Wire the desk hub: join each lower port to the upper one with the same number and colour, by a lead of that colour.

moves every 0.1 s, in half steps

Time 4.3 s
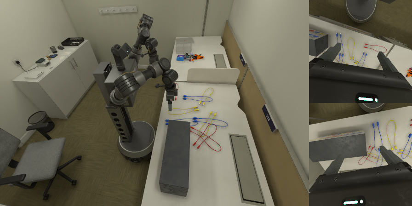C545 R512679423499600500511500599110e457609393 L484669518500600500510500599110e474595585

hold
hold
L504502501498498502500
L508504500493494503500
L516508499487490505500
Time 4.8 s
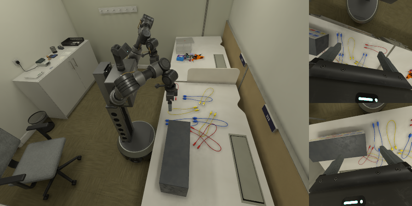C545 R512679423500600500511500599110e457609393 L485670518499600498508502600110e475596586

L522512501482486508500e547536541
L530516504477480512500e561550552
L538520506475474513500e566564563
L543524507472468517500e567576571
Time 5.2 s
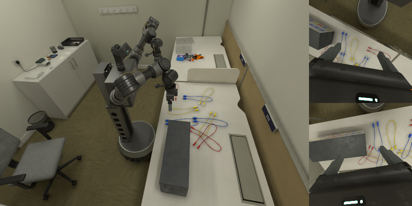C545 R512679423500600500511500599110e457609393 L490672519494599484496516599110e485604596

L549528508469462520500e567592580
L556534514467454522500e563606589
L562542523466448524500e553618597
L567550533468442528500e540626600
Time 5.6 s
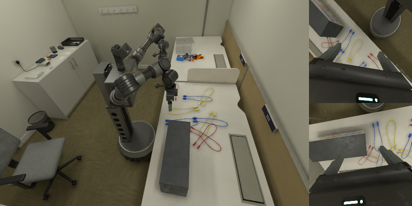C545 R512679423499600500511500599110e457609393 L502680522488590458460534585110e497623612

L569558541469438530500e526634601
L571564550471432531500e507638602
L571574562475428533500e487638601
L566582573478426534500e469634598
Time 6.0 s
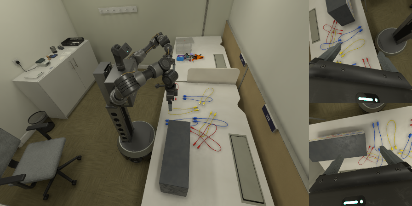C545 R512679423499600500510500599110e457609393 L514691530493579440425535556110e499649631

L558586584483426533500e450616592
L550590592487424532500e437606585
L540592599489426530500e425592576
L530590600494430529500e422576567
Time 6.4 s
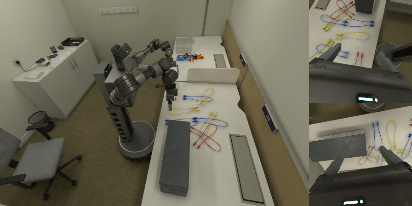C545 R512679423499600500511500599110e457609393 L525710550510572432401517502110e488671648

L517586602496436528500e416558558
L509578600501440525500e422542549
L503568593502446521500e426526542
L497560583505454517500e438518532
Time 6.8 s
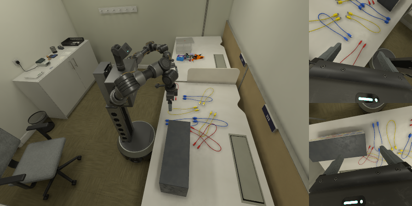C545 R512679423499600500510500599110e457609393 L527725569524575438407501464110e473680658

L493550572503462515500
L492538558504470511500
L495526542503478507500
L495514525503486505500
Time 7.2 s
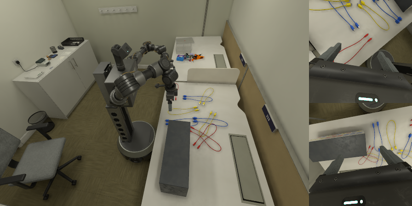C545 R512679423499600500511500599110e457609393 L526732579530578444414496448110e463681662

hold
L500502502
hold
hold
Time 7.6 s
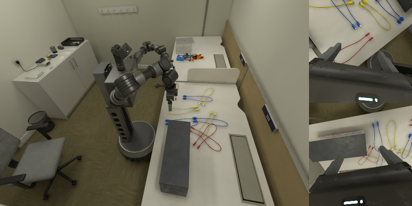C545 R512679423499600500511500599110e457609393 L526733580530579446416495446110e462681662

hold
R506500491508474493500e476496487
R512500482514446484500e460504467
R512498472519430479500
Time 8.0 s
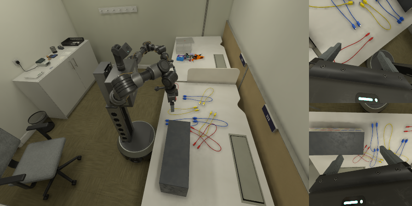C545 R513679421505600506488494599110e453609390 L526733580530578446416495446110e462681662

R509496469518430475500
R507494469516432473500
R506492473515434468500
R501488474513436466500
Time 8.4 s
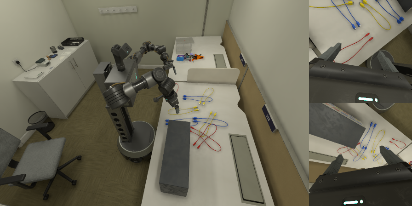C545 R514678416515597520450490586110e444615379 L526733580530579446416495446110e462681662

R500486473512438464500
R496486472510440461500
R496486472509442459500
R494486472508444455500
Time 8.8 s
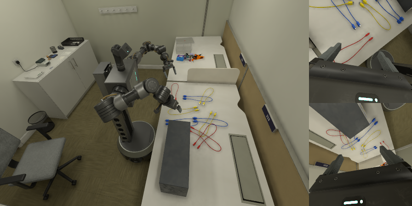C545 R514675410529588538416504554110e433624368 L526733580530579446416495446110e462681662

R493484474508446453500
R491484476506450450500
R490484478505452448500e453588451
R490484479504456444500
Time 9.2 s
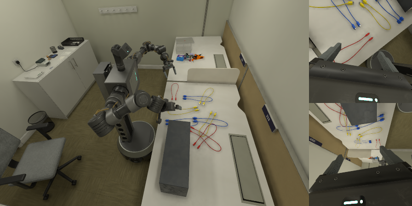C545 R512672406541574553409533525110e423639358 L526733580530579446416495446110e462681662

R492486480502460443500
R492486482500462441500
R493486484500466441500
R495488487499468438500
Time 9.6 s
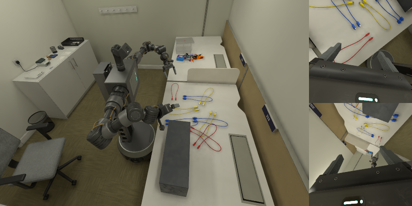C545 R511669402552555565425566505110e416657351 L526733580530579446416495446110e462681662

R496488489499472438500
R498490491499474438500
R499490494499478438500
R501492496497482438500
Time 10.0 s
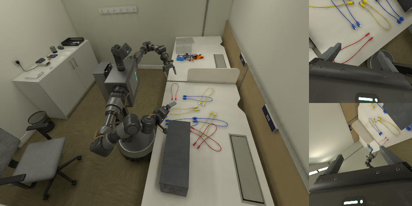C545 R510667401559532574458591494110e413676349 L526733580530579446416495446110e462681662

R504492499497484438500
R508492502497486438500
R511494506499488438500e491558506
R514494511498492440500e492554509
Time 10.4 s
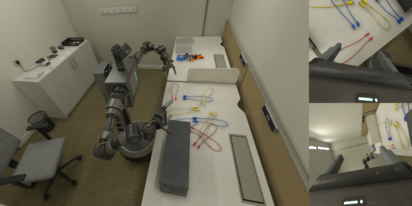C545 R512666401560509579499599490110e411690350 L526733580530579446416495446110e462681662

R515496515498494442500e501542506
R520492521498496442500
R523494525498496444500
R528492532499498447500
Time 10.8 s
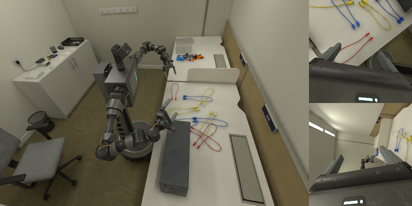C545 R516665406557488581536593488110e412697351 L526733580530579446416495446110e462681662

R529492539499498449500
R531490545498500451500
R534490552498500453500
R538488561497500454500
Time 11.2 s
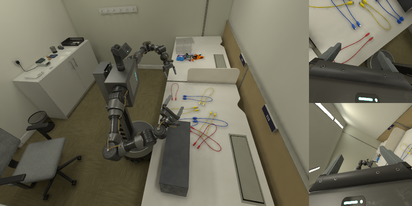C545 R522663415550471582564576487110e421701352 L526733580530579446416495446110e462681662

R539486568497500456500
R539482578497500458500
R537480586495500458500
R537478596494500460500
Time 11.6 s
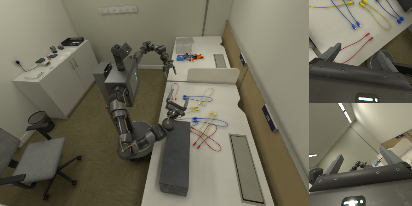C545 R530660430540461583583554486110e439712358 L526733580530579446416495446110e463681662

R533478595493500464500
R521486566495500476500
R506494528
R500500502 L498498500
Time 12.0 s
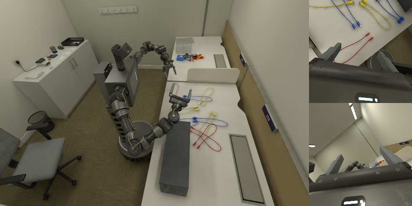C545 R534657441534458584590541485110e453715365 L526733580530579446416495446110e462681662

hold
hold
hold
R506514509500500508500 L510508508496496509500
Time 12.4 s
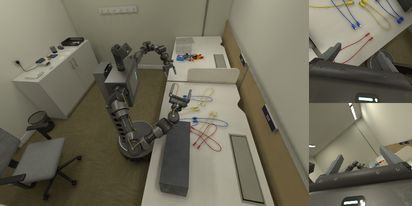C545 R534657441534458584590541484110e453715365 L526733580530579446416495446110e462681662

R512526519498498518500 L517516514492490519500
R520540529498496530500 L524522521487480530500
R525546536500496541500 L521526525488472538500
R526554540500496549500 L513522527492464545500
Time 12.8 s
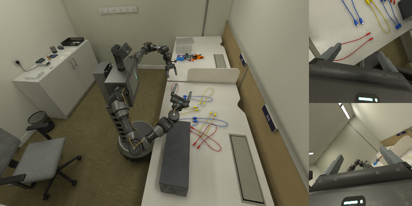C545 R537664446539465585582556486110e454716365 L529736584523579443425477438110e465682661

R524556542501498553500 L499518526498458547500
R522554539501500551500 L483510523503456542500
R519550537503502546500 L471508520509458535500
R516540532503502533500 L468504518511466525500
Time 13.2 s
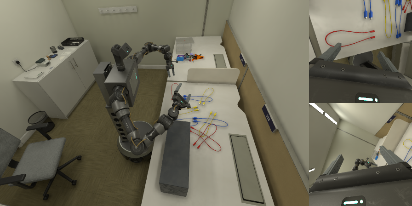C545 R542675454549480585556582487110e457716367 L526739589514586451458460419110e468682660

R511530527501500523500 L469502512511476517500
R507520516501500513500 L480500508507486508500
L491500502
hold
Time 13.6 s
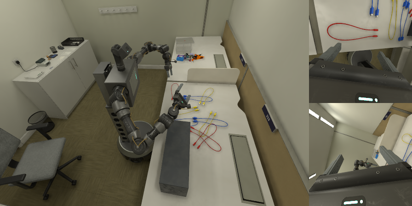C545 R543678457551483585549586488110e458718369 L523739590514588455467461414110e467682661

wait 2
R500496500 L500496500
R500486500e500486500 L500486500e500488500
R500470500e500470500 L500472500e500474500
R500454500e500454500 L500456500e502458500
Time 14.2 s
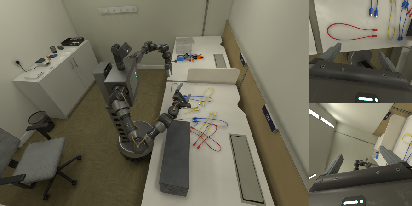C545 R543676457551483584549586488110e459715369 L523737590514588455467461414110e467679660

R498444500e502448498 L500444500e502450500
R500444500e502448498 L500444500e502450500
R500448500e502450498 L498448500e500452500
R500452500e502454500 L498452500e500454500
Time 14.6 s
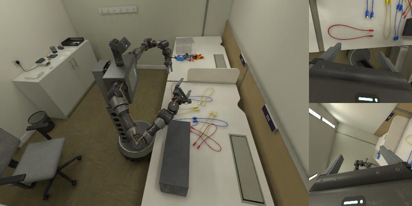C545 R543665457551483585549586488110e459705368 L523726590514588455467461414110e467670660

R500456500e500456500 L500456500e500456500
R500458500e500458500 L500458500e500456500
R500458500e500458500 L500458500e500458500
R500458498e500458500 L500458500e500458500
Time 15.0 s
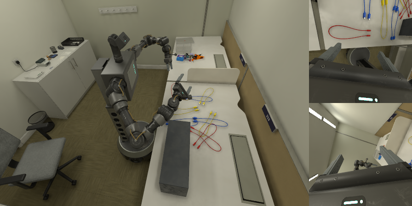C545 R543657457551483585549586488110e459697368 L523718590514588455467461414110e467662660

R498458498e500458500 L500458500e500458500
R498460500e498460500 L500460500e500460500
R500460500e500460502 L500460500e500460500
R500466500e498460502 L500466500e500458500
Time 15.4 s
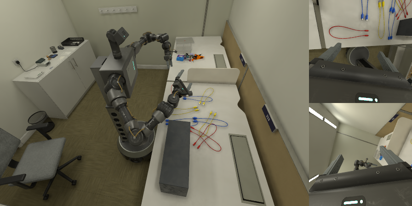C545 R543649457551483585549586488110e459689368 L523710590514588455467461414110e467654660

R500478500e496470501 L500478500e500468500
hold
hold
hold
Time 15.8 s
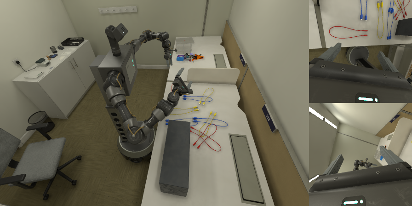C545 R543646457551483585550586488110e458685369 L523707590514588455467461414110e467650660

L500498500
hold
hold
B500500496
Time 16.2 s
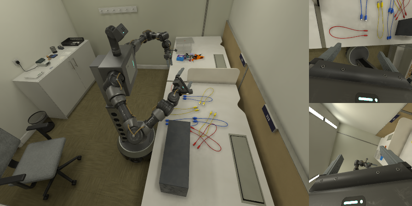C545 R543646457551483585550586488110e458685369 L523707590514588455467461414110e467650660

B500500490
B500500481
B500500473
R499500496 L501498496 B500500465
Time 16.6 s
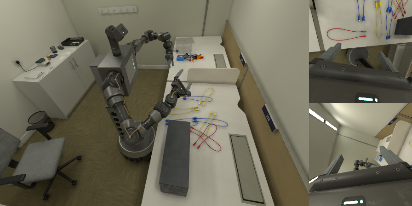C545 R541646452554483583549586486110e452685366 L526707586512588454464461415110e474650657

B500500458
B500500451
B500500444
R498498498 L500500498 B500500438
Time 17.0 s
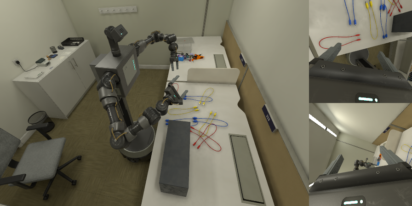C545 R532646435564483575547586480110e431685361 L535707570506588453453461421110e494650647

B500500433
B500500428
R498500500 L498500500500502500500 B500500424
R498500500 B500500420
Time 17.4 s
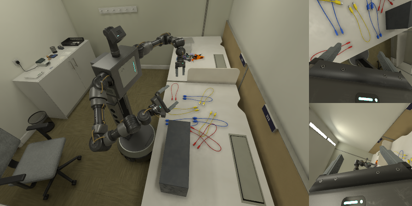C545 R512646409579483559541586470110e401685359 L545707539496588453437461433110e520650626

B500500417
R498500500500502500500 L500498498 B500500414
B500500413
B500500411
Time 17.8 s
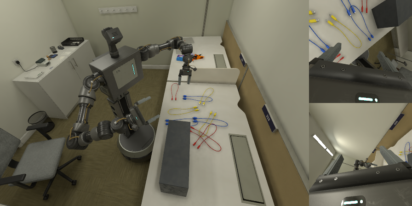C545 R484646386591483538532586461110e363685365 L548707504484588456422461451110e544650594

B500500412
B500500412
B500500414
B500500416
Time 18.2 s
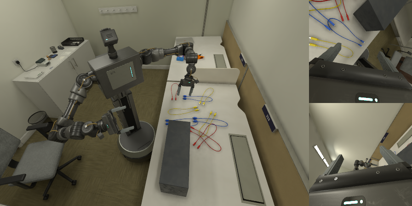C545 R450646370598483513522586454110e328685380 L542707469473588461412461472110e561650557

B500500419
L500500502 B500500422
B500500426
B500500430
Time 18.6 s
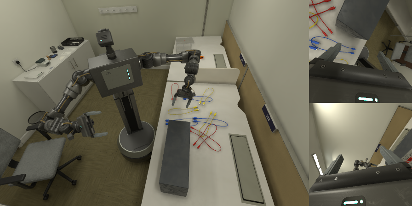C545 R418646363598483491511586450110e301685401 L529707440465588468408461492110e567650521

B500500436
R502498500 B500500442
B500500449
L502500502 B500500455
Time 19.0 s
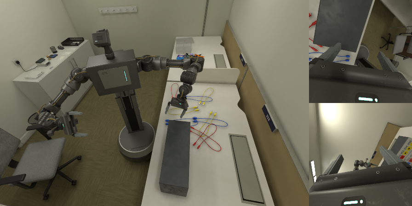C545 R392646363595483475502586449110e284685420 L515707420460588475408461508110e567650493

R502500500 B500500463
B500500470
R502500500 L502500502500498500500 B500500478
R502500500500498500500 B500500486
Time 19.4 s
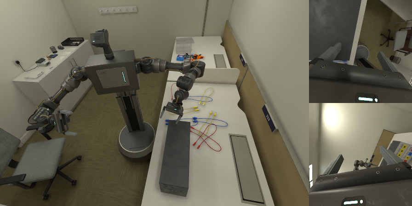C545 R379646365592483466497586449110e276685431 L506707410458588478409461517110e565650479

R504500501 L503500503 B501500494
B507500499
B520500500
B536500500
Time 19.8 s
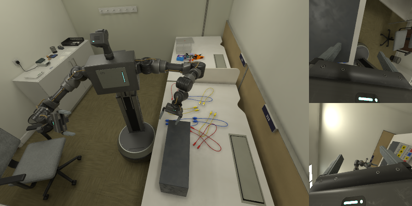C545 R378646364592483466497586449110e276685429 L506707408458588478409461517110e565650474

B549500500
B557500500
L500502492 B561500500
B559500500
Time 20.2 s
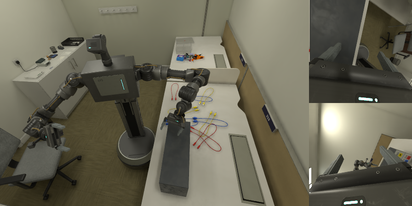C545 R380647340592483466497586449110e278685407 L507708383458588479409461517110e566650452

B554500500
B543500500
B528500500
B513500501
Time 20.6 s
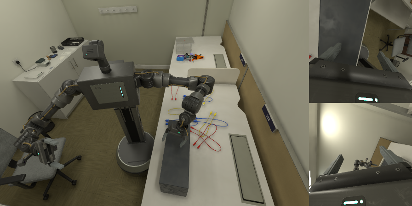C545 R381647322592483466497586450110e279685389 L509707366458588479409461517110e568650434

B502500508
R499492514 B499500522
B499500539
R507500495 L504502499 B500500553
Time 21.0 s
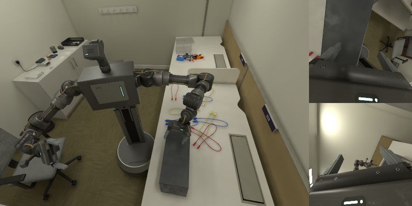C545 R389646321594482471500586449110e284685382 L514707372460588476408462512110e569650442

B500500564
L504502501 B500500571
R501498504 B500500575
B500500574
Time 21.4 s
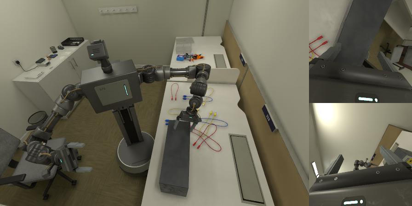C545 R419646319598483490510586450110e303685358 L531707393465588469408461494110e571650474

B500500570
B500500562
B500500551
B500500537
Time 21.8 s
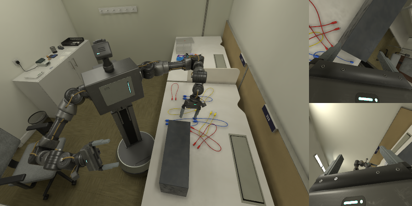C545 R444646323598483506518586452110e325685341 L542707415470588463410461479110e567650503

R494500501 B500500521
L497498497
hold
R497500497
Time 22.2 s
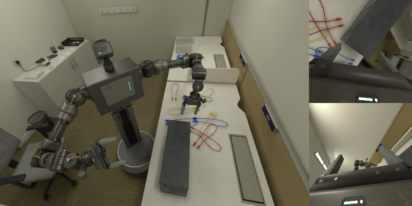C545 R451646325598483511521586453110e329685338 L544707422473588462412461474110e566650509

hold
hold
hold
hold
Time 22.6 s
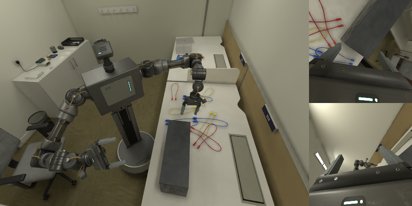C545 R450646325598483511521586453110e329685338 L544707422473588462412461474110e566650509

hold
L503518513502498511460
L508538530504496521460
L510560551509492537460
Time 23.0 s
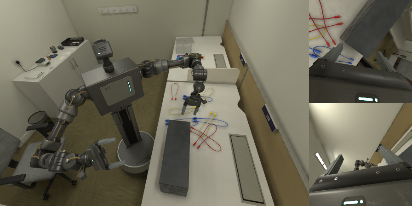C545 R450646324598483511521586454110e329685338 L544710424468587463414456472093e565650511

L506570560512488548460
L496580567519482555460
L484580564525480556462
L468578565534476550500
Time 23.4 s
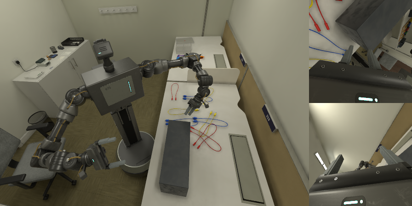C545 R450646325598483511520586453110e329685338 L544725436443576467437435458035e563654516

L452576561540474541500
L436572560548472526500
L425566556552470515500
L418560548555468499500
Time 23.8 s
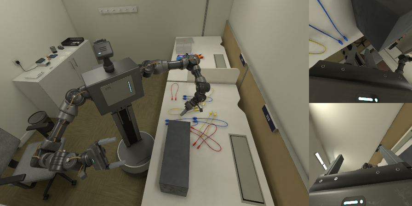C545 R450646325598483511520586453110e329685338 L535737446433570476459438434026e563659516

L419556542555466489500
L421550534552464476500
L426546529549462470500
L434542523547460463500
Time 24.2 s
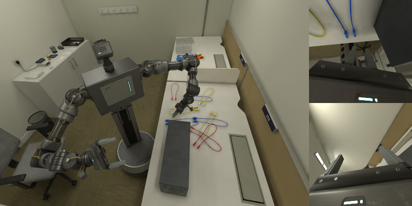C545 R450646325598483511521586453110e329685338 L518749454446584490476473407026e562662515

L447542519541460460500e509542439
L461546510530466463500
L474554507519474469500
L481558504510484482500
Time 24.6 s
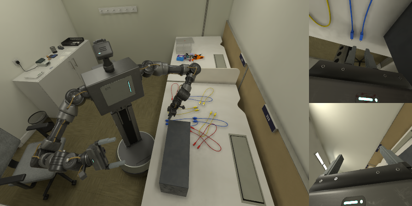C545 R450646325598483511521586453110e329685338 L509758457469595500495498400026e563671504

L485554503
L491536502
L496516501
hold
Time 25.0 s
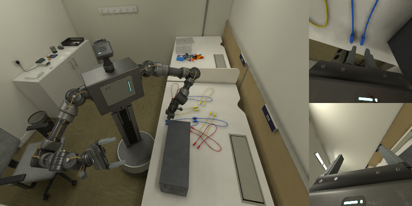C545 R450646325598483511521586453110e329685338 L507765458472596501498500400026e562677501

hold
hold
hold
L491518496
L481538492500498500500
